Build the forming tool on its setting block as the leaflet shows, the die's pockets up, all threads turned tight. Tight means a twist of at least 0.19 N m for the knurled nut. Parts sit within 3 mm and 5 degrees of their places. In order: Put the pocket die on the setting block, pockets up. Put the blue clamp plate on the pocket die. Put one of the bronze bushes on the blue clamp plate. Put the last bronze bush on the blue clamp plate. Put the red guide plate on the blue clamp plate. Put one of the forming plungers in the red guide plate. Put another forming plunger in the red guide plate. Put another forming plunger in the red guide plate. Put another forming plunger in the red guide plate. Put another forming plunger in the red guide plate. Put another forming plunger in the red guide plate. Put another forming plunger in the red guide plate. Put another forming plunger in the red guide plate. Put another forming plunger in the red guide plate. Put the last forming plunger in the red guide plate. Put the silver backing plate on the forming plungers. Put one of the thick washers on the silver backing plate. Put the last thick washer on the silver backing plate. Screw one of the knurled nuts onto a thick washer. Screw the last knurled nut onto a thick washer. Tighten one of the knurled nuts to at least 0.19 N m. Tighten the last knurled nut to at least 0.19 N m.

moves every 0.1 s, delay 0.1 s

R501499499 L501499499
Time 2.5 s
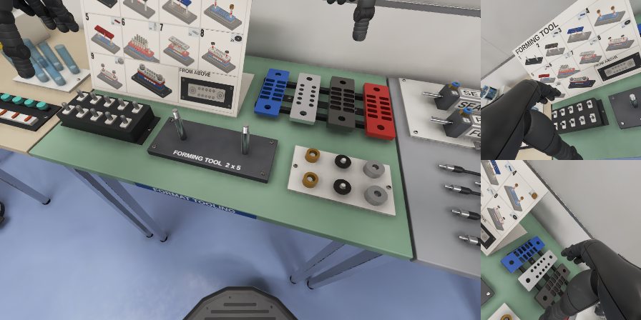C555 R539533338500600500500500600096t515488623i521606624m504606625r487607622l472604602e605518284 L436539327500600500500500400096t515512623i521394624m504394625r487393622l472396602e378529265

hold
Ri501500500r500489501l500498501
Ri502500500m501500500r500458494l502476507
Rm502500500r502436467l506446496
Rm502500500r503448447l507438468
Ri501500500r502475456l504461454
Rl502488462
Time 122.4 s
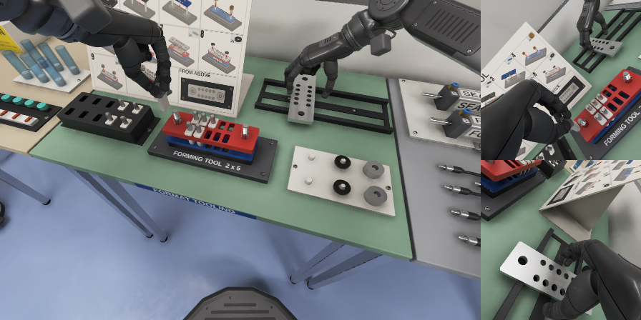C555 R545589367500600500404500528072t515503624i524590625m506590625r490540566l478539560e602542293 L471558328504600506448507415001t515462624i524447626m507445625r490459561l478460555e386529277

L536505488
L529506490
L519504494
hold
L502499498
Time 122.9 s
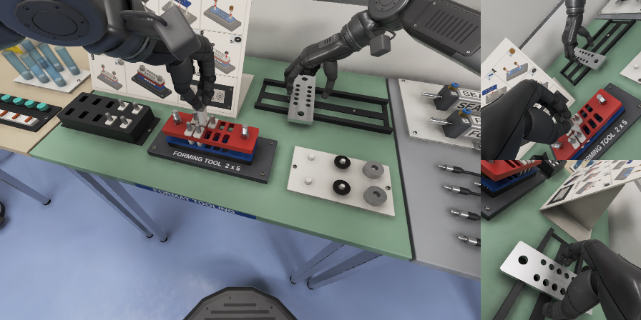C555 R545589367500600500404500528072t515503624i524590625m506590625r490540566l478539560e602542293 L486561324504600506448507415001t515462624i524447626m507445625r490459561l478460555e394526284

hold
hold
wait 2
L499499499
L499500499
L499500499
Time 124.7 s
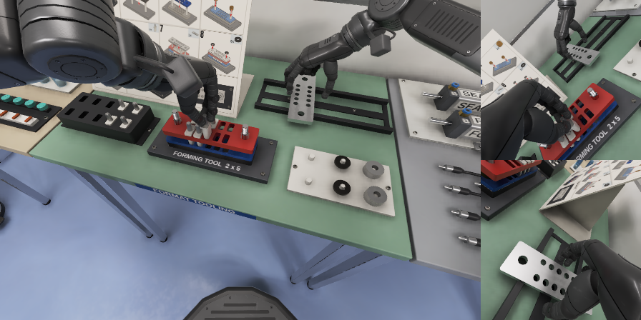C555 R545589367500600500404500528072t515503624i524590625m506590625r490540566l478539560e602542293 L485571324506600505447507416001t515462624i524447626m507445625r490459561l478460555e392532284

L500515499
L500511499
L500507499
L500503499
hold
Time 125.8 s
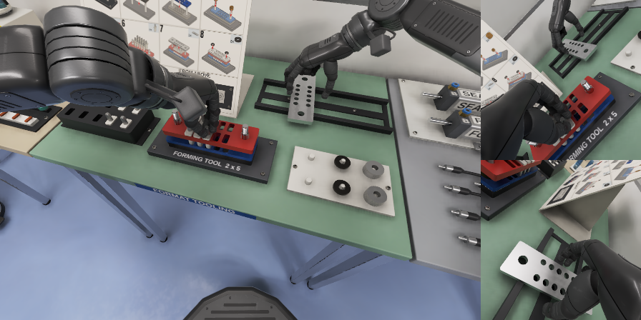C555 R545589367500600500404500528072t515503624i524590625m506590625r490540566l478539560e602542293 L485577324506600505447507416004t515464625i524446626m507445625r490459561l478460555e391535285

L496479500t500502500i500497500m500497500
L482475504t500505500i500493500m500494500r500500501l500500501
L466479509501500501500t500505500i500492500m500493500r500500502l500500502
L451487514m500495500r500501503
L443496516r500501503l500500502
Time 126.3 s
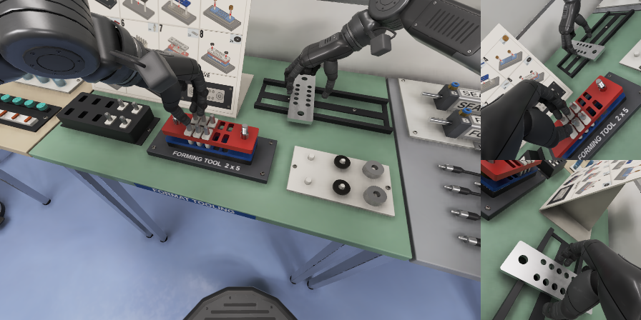C555 R545589367500600500404500528072t515503624i524590625m506590625r490540566l478539560e602542293 L475569327505600506447508416017t515469625i524437626m507437625r490460563l478460557e385533277

L440503517500499500500r500500502
L439507517r500500502l501500502e475514466
L441510516500499501500
L442512516
L446514515l500501501
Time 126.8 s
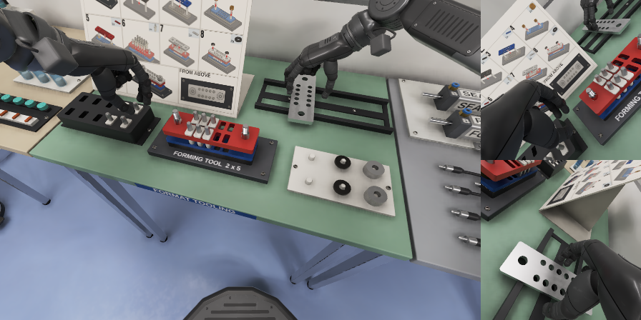C555 R545589367500600500404500528072t515503624i524590625m506590625r490540566l478539560e602542293 L446572335505600505448507415018t515470625i524437626m507437625r490460566l479460559e373541262

L450514515
L461517511501500501500
L472520508
L486521504
L495519501
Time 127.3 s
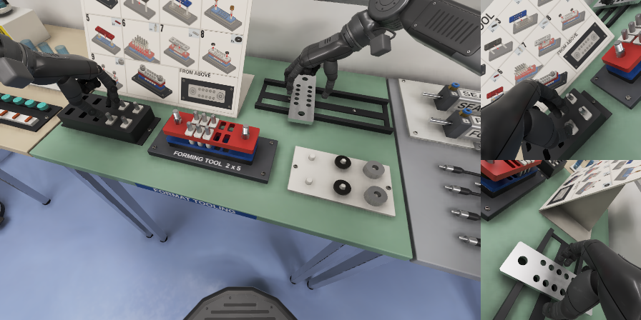C555 R545589367500600500404500528072t515503624i524590625m506590625r490540566l478539560e602542293 L429581341504600506448507415018t515470625i524437626m507437625r490460566l478461560e369546254

L500512499
hold
L501499499
hold
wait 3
L502498499
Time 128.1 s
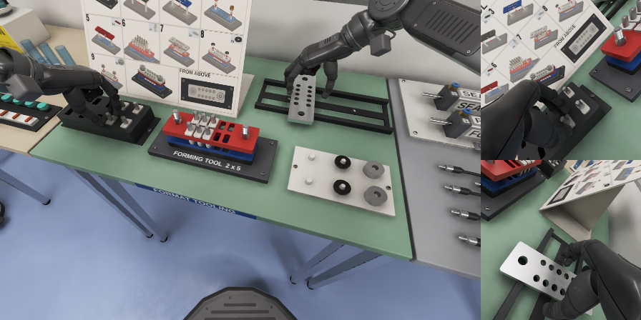C555 R545589367500600500404500528072t515503624i524590625m506590625r490540566l478539560e602542293 L429585341504600506448507415018t515470625i524436626m507437625r490460566l478461560e369547254

hold
hold
hold
Lt500496500i499505500m500503500
Lt500494500i499507500m500505500
Lt500494500i499508500m500506500
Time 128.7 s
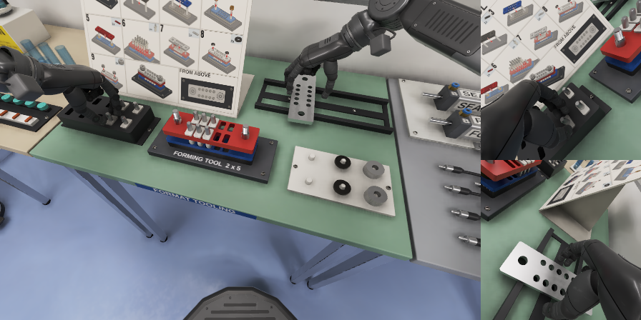C555 R545589367500600500404500528072t515503624i524590625m506590625r490540566l478539560e602542293 L429585341504600506448507415012t515467625i524440626m507439626r490460566l478461560e369547254

Lt500494500i500508499m500506500
Lt500494500i500507499m500506500
Lt500496499m500506499
Lt500496498i500502499m499502498
Lt500494497r500499498l501499498
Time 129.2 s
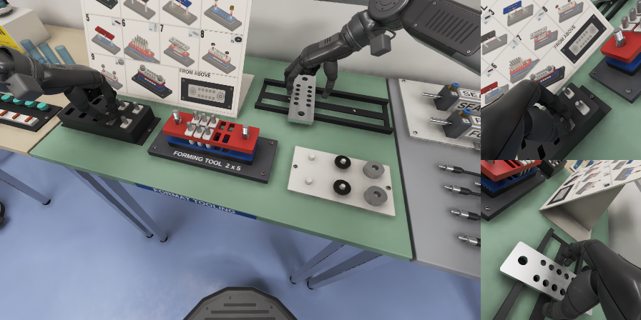C555 R545589367500600500404500528072t515503624i524590625m506590625r490540566l478539560e602542293 L429585341504600506448507415002t515463625i524448626m507445626r490460566l478461560e369547254

Lt500494498r500500497
L501497499l501500497
L501493499t500497499m500503499r500500497l500500498
L501485499
L500479499
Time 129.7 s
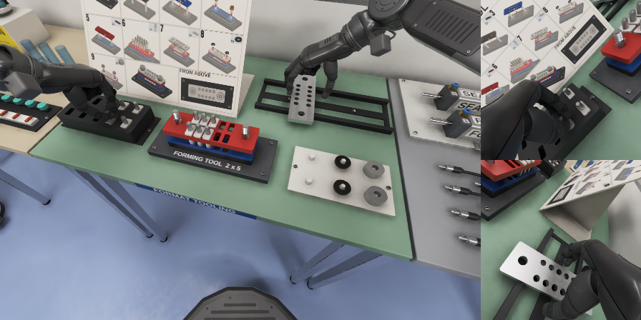C555 R545589367500600500404500528072t515503624i524590625m506590625r490540566l478539560e602542293 L429583341504600506448507415001t515462624i524447625m506444625r490460562l479461556e369546254

L500473499i499502499r500499499l500499499
L501469499e502489504
L506467499
L513466499
L528471498
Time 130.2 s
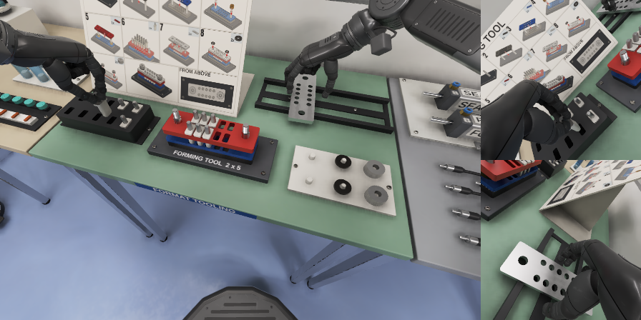C555 R545589367500600500404500528072t515503624i524590625m506590625r490540566l478539560e602542293 L431569340504600506448507415001t515462624i524448625m506444625r490459561l478460555e371542257

L543476497
L553483496
L557484497e520480531
L557487496
L557488494
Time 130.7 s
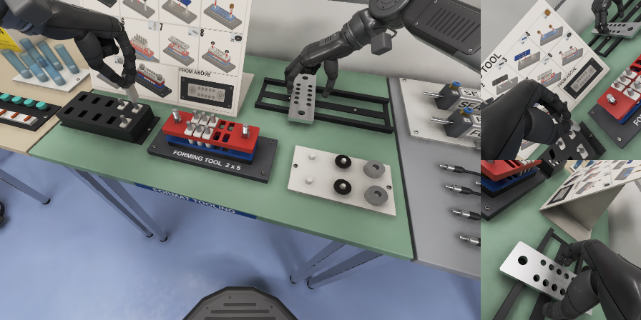C555 R545589367500600500404500528072t515503624i524590625m506590625r490540566l478539560e602542293 L454560339504600506448507415001t515462624i524448625m506444625r490459561l478460555e379533269

L556492490
L556495487
L552500485
L549503485e529486523
L542505486
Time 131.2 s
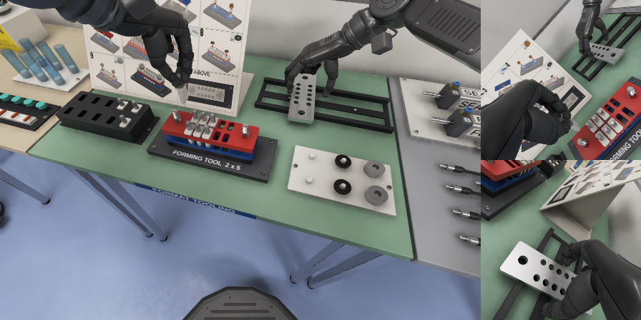C555 R545589367500600500404500528072t515503624i524590625m506590625r490540566l478539560e602542293 L479559334504600506448507415001t515462624i524448625m506444625r490459561l478460555e392527282

L536504488
L529504490
L523503493
L513501496
L505500497
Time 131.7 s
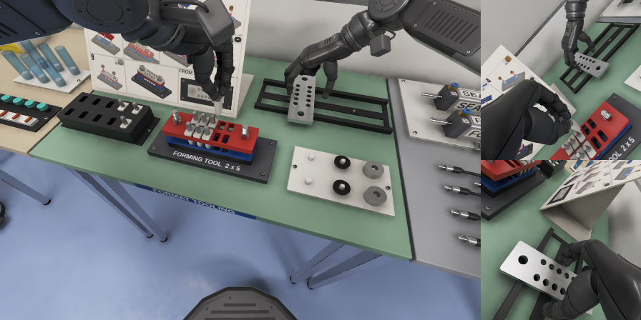C555 R545589367500600500404500528072t515503624i524590625m506590625r490540566l478539560e602542293 L493561330504600506448507415001t515462624i524448625m506444625r490459561l478460555e401525289

hold
hold
hold
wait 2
L498499499
hold
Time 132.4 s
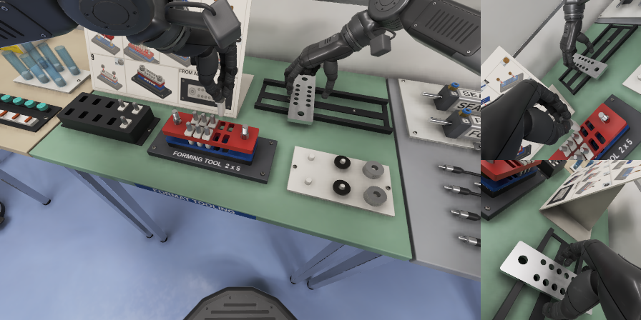C555 R545589367500600500404500528072t515503624i524590625m506590625r490540566l478539560e602542293 L493562330504600506448507415001t515462624i524448625m506444625r490459561l478460555e401525289

hold
hold
L499503497501501500500
L499509495502502500500
L499516496502502500500
L499518497502502500500
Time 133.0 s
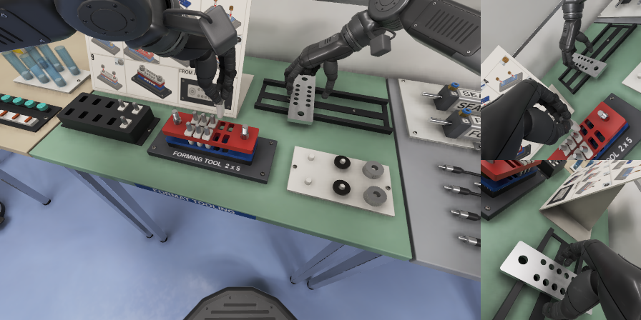C555 R545589367500600500404500528072t515503624i524590625m506590625r490540566l478539560e602542293 L492564329504600508446508416001t515462624i524448625m506444625r490459561l478460555e400527289

L499517499e499506501
L500513499501501500500
L500512499
L500513498
L500515498
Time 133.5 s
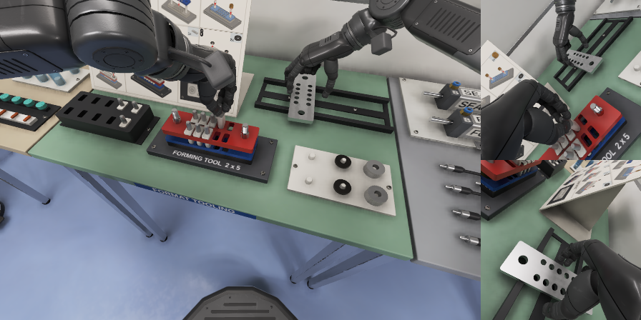C555 R545589367500600500404500528072t515503624i524590625m506590625r490540566l478539560e602542293 L492571329504600509445510417001t515462624i524448625m506444625r490459561l478460555e399529289

L500515499
L500512499
L499508499
hold
L500500499
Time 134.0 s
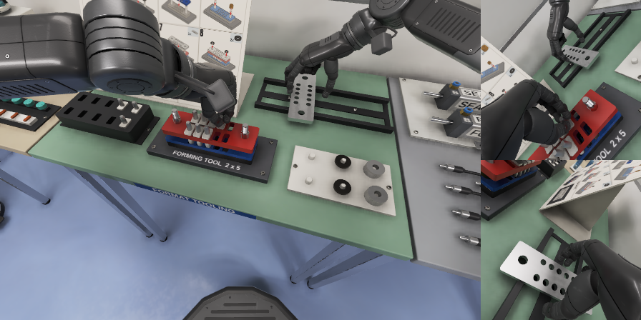C555 R545589367500600500404500528072t515503624i524590625m506590625r490540566l478539560e602542293 L492577329504600509445510417001t515462624i524448625m506444625r490459561l478460555e398532289

L500499499
hold
hold
Lt500498500i500501500m500501500
L500498499t500499500i500499500m500501500
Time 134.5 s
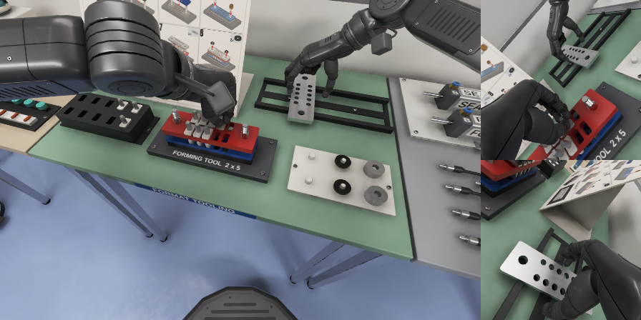C555 R545589367500600500404500528072t515503624i524590625m506590625r490540566l478539560e602542293 L492577329504600509445510417001t515462624i524448625m506444625r490459561l478460555e398532289

Lt500501500m500499500
L500497499t500502500i500498500m500498500
L499489499t500503500i500498500m500497500
L496480500t500503500i500497500m500497500
L484475504t500505500i500492500m500494500r500500502l500500501
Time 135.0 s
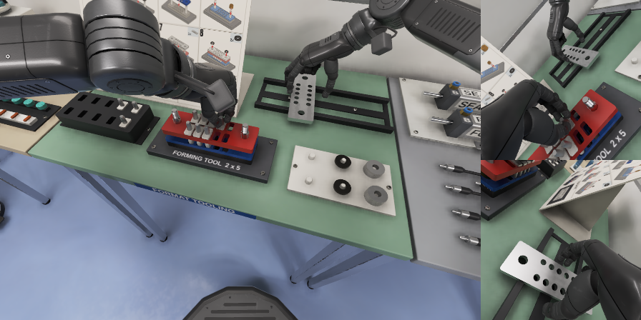C555 R545589367500600500404500528072t515503624i524590625m506590625r490540566l478539560e602542293 L492575329504600509445510417006t515465624i524445625m506441625r490459561l478460555e398531289

L470477508m500496500r500501503l501501503e480495482
L455485512499499500500i500494500e472502476
L447494514499499500500t500502500r500500502l501501503e468508472
L444501516499499500500t500501500r500500502
L443503517499499500500r500500502
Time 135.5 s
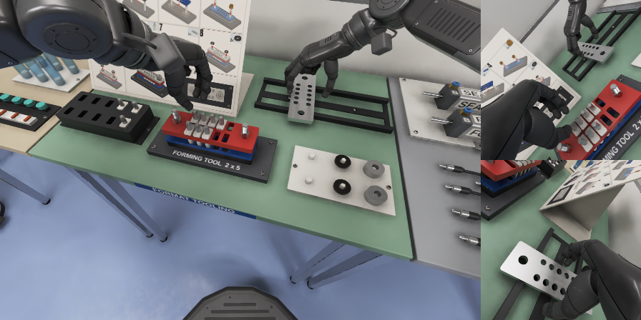C555 R545589367500600500404500528072t515503624i524590625m506590625r490540566l478539560e602542293 L475568334504600508446509417017t515469624i524437625m506437625r490460564l479461559e385532278

L446506518499499500500
L446508520
L447511522499499500500
L449511522e488510484
L453512521500499500500
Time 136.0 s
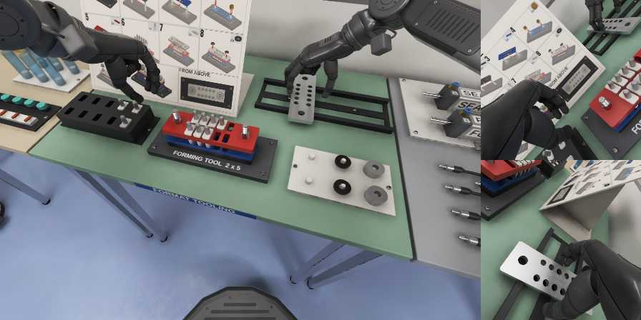C555 R545589367500600500404500528072t515503624i524590625m506590625r490540566l478539560e602542293 L449572344504600506447508416018t515470624i524437625m506437625r490460566l479461559e376540267

L458512518500499501500
L468517514
L478520510500499500500
L490521504
L496518501
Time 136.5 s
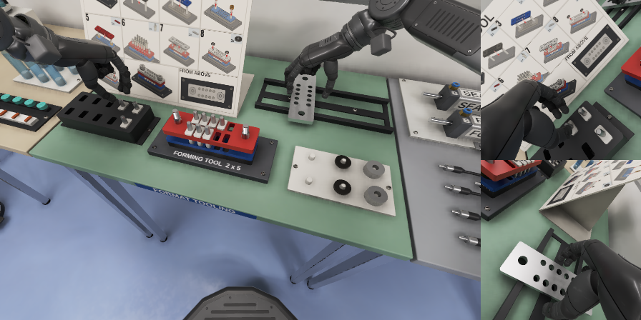C555 R545589367500600500404500528072t515503624i524590625m506590625r490540566l478539560e602542293 L433580352504600506448507415018t515470624i524437625m506437625r490460566l479461559e374544264

L500510499
hold
hold
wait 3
L502498499
hold
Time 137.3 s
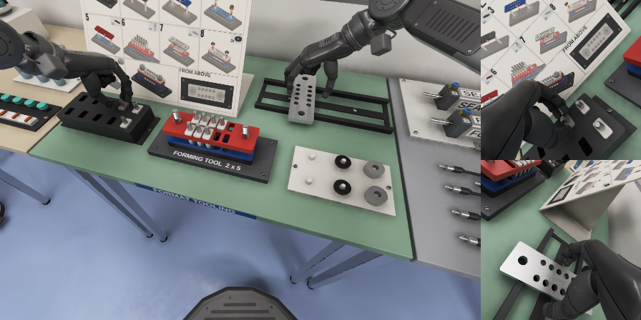C555 R545589367500600500404500528072t515503624i524590625m506590625r490540566l478539560e602542293 L432584352504600506448507415018t515470624i524437625m506437625r490460566l479461559e374545264

hold
hold
Lt500497500i500501501m500503500
Lt500495500i500504501m500505500
Lt500495500m500505500
Lt500495500i500507500m500505500
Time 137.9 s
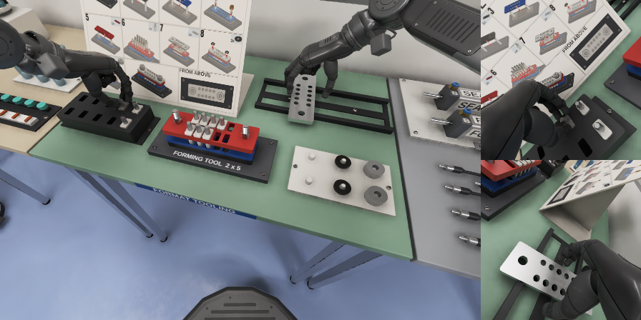C555 R545589367500600500404500528072t515503624i524590625m506590625r490540566l478539560e602542293 L432584352504600506448507415010t515466624i524440626m506441626r490460566l479461559e374545264

Lt500495500i500507499m500505500
Lt500495500i500507499m500505500
Lt500497500i500506500m500506500
Lt500496498i499502499m500502498r500500499
Lt500495498r500500497l500500498
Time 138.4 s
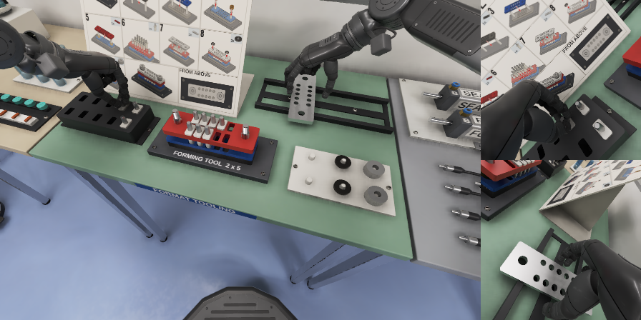C555 R545589367500600500404500528072t515503624i524590625m506590625r490540566l478539560e602542293 L432584352504600506448507415001t515463625i525447626m506446626r490460566l479461559e374545264

L501497499t500496498
L501493499r500500497l500500497
L501485499r500499498
L500479499
L500473499i499503499r500499498l500499498
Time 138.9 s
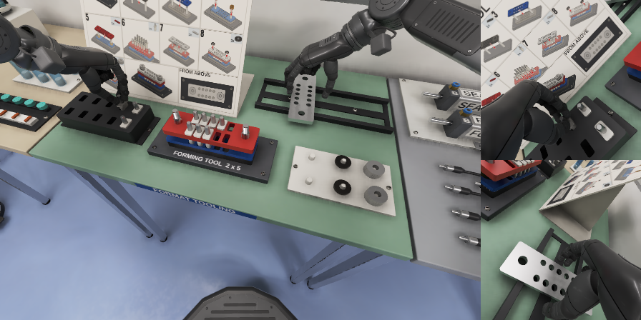C555 R545589367500600500404500528072t515503624i524590625m506590625r490540566l478539560e602542293 L432580352504600506448507415002t515462624i524446625m506445625r490459562l479461556e374544264

L501470499e503487503
L505467496
L511466491
L524470482
L535477474
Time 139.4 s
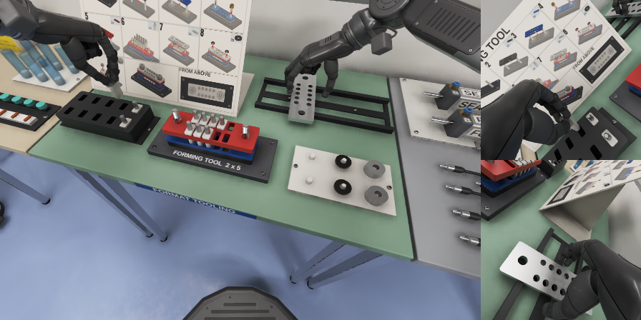C555 R545589367500600500404500528072t515503624i524590625m506590625r490540566l478539560e602542293 L436566349504600506448508415002t515462624i524446625m506445625r490459560l478460555e375538265

L544482468
L546485466
L548487467e510485510
L549489468e513484514
L551491472e518480518
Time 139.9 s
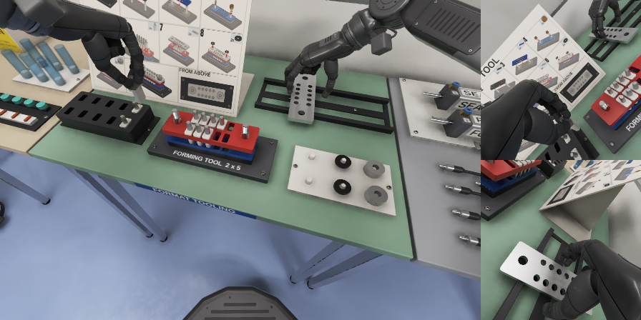C555 R545589367500600500404500528072t515503624i524590625m506590625r490540566l478539560e602542293 L457559334504600507448508415002t515462624i524446625m506445625r490459560l478460555e379532269

L553495476
L552500481
L550503484
L543505487
L536505488
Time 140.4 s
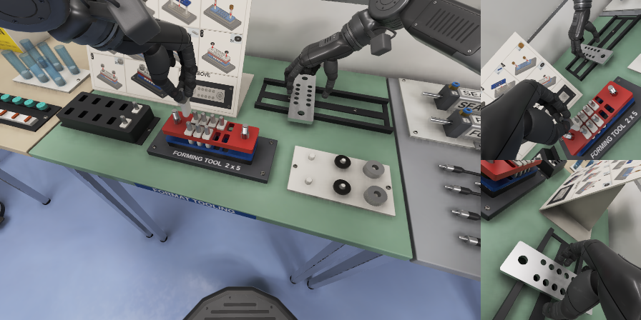C555 R545589367500600500404500528072t515503624i524590625m506590625r490540566l478539560e602542293 L481559326504600506448507415002t515462624i524446625m506445625r490459560l478460555e391525280

L529504490
L522503492e516493511
L513501495
L505500497
hold
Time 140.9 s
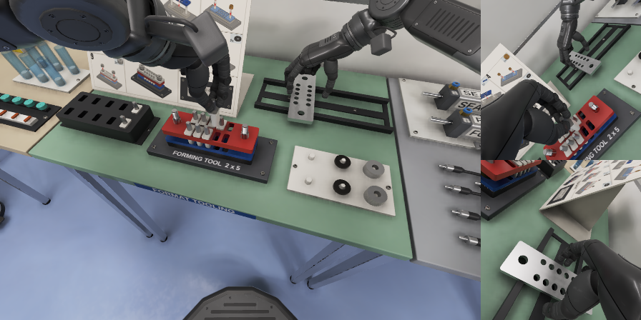C555 R545589367500600500404500528072t515503624i524590625m506590625r490540566l478539560e602542293 L490561323504600506448507415002t515462624i524446625m506445625r490459560l478460555e398522285

L499499499
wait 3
L499499499
hold
hold
L499499499
hold
hold
L499504497
L498509496
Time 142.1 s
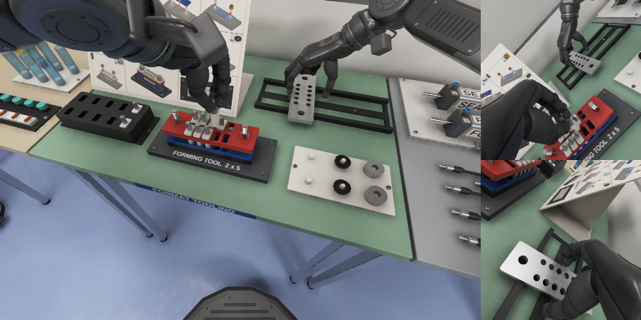C555 R545589367500600500404500528072t515503624i524590625m506590625r490540566l478539560e602542293 L490561323504600506448507415002t515462624i524446625m506445625r490459560l478460555e397522285

L498516496499500500500
L499518498
L500517499
L500513499
L500512499
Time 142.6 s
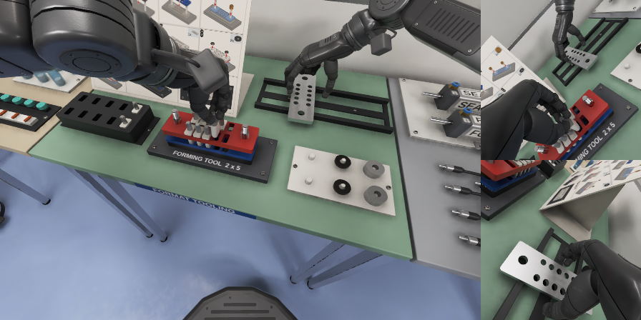C555 R545589367500600500404500528072t515503624i524590625m506590625r490540566l478539560e602542293 L490569322504600505448507415002t515462624i524446625m506445625r490459560l478460555e396526286

L500514499
L500516499
L500515499t499497499i500502500m500501500e500505502
L500511499
L500507499
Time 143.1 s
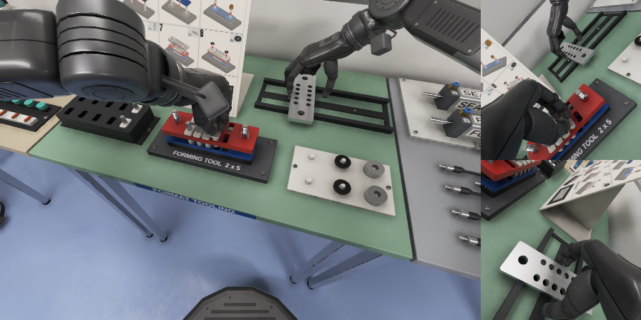C555 R545589367500600500404500528072t515503624i524590625m506590625r490540566l478539560e602542293 L490576322504600505448507415002t515462624i524446626m506445625r490459560l478460555e396529287

hold
hold
L499500499
hold
hold
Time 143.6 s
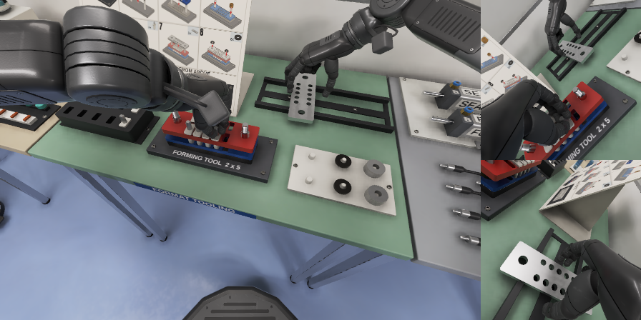C555 R545588367500600500404500528072t515503624i524590625m506590625r490540566l478539560e602542293 L490577322504600505448507415001t514462624i524446626m506445625r490459560l478460555e396529287

L500499499t500498500i500501500
Lt500501500i499500500m500500501
Li500499500m500499500
L500497499t500502500i500498500m500498500
L499489499t500502500i500497500m500497500
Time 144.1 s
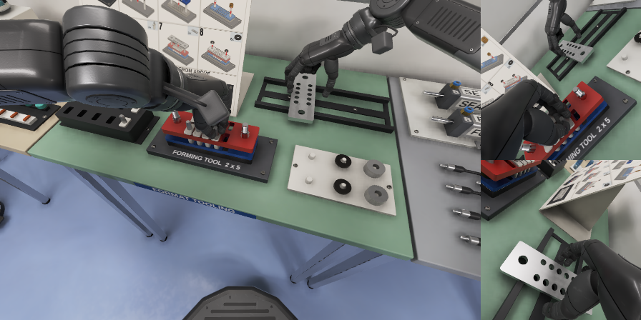C555 R545589367500600500404500528072t515503624i524590625m506590625r490540566l478539560e602542293 L490577322504600505448507415004t514463624i524445626m506444625r490459560l478460555e396529287

L496480500t500503500i500497500m500496500
L483475504t500506500i500492500m500493500r500500502l500500502
L469476508t501504500
L454485512t501503500
L446494514m500499500r500500502l500500502e466512467
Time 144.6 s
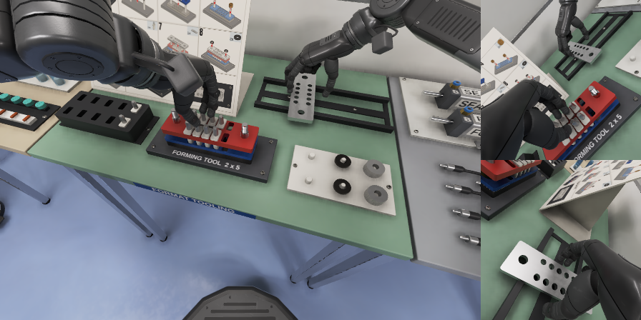C555 R545588366500600500404500528072t515503624i524590625m506590625r490540566l478539560e602542293 L480568324504600506448507415017t515469624i524437626m506436626r490459562l478460556e389529280

L443502516i500500499
L443504516r500500502
L444509516r500500502l501500501
L445512517
L449515515r500501501
